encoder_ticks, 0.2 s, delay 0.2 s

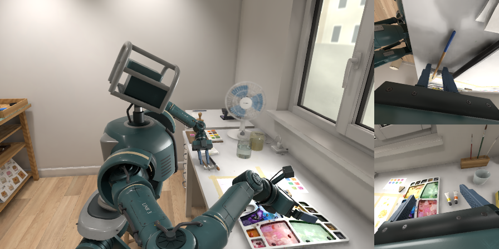R joints 108 65 -104 125 -132 46 61, 534 -191 209, 81 30 -50, 34 -94 0, 110. L joints 51 107 -83 110 -40 56 79, 287 399 18, 16 -65 -74, 97 24 0, 28. Torso joints 260. Base. Camera 222 -799 675, -3 94 -34, 100 4 2
3273,2783,863,3470,547,2571,2743,110,2632,3261,1109,3298,1597,2680,2951,28,260,0,0,2048

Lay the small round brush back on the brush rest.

3273,2784,863,3470,547,2571,2743,110,2636,3277,1130,3309,1597,2697,2969,28,260,0,0,2048
